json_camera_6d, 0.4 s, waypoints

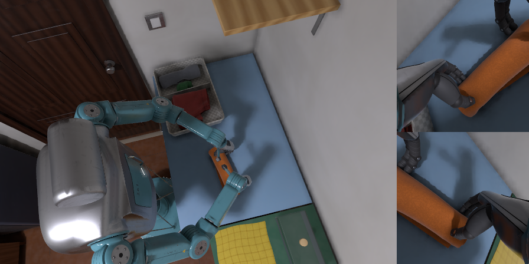R 189 264 1182, -29 46 84, 91 -16 39, 50, tips 15 15 125, 21 80 125, 4 79 125. L 121 112 1248, -29 47 84, -90 16 -40, 50, tips 15 -14 124, 21 -79 125, 4 -79 125. Base. Camera 2044, -7 -37 -93
{"right": {"position": [0.189, 0.264, 1.182], "rotation": [-0.311, -0.876, 0.368, 0.906, -0.156, 0.394], "gripper": 0.050, "thumb": [0.015, 0.015, 0.125], "index": [0.021, 0.080, 0.125], "middle": [0.004, 0.079, 0.125]}, "left": {"position": [0.121, 0.112, 1.248], "rotation": [0.318, 0.871, -0.375, -0.903, 0.158, -0.400], "gripper": 0.050, "thumb": [0.015, -0.014, 0.124], "index": [0.021, -0.079, 0.125], "middle": [0.004, -0.079, 0.125]}, "base": [0.000, 0.000, 0.000]}

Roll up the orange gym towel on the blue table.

{"right": {"position": [0.190, 0.266, 1.189], "rotation": [-0.312, -0.876, 0.368, 0.906, -0.158, 0.392], "gripper": 0.050, "thumb": [0.015, 0.015, 0.124], "index": [0.021, 0.079, 0.125], "middle": [0.004, 0.079, 0.125]}, "left": {"position": [0.121, 0.115, 1.255], "rotation": [0.319, 0.871, -0.375, -0.904, 0.160, -0.397], "gripper": 0.050, "thumb": [0.015, -0.014, 0.124], "index": [0.021, -0.079, 0.125], "middle": [0.004, -0.079, 0.125]}, "base": [0.000, 0.000, 0.000]}
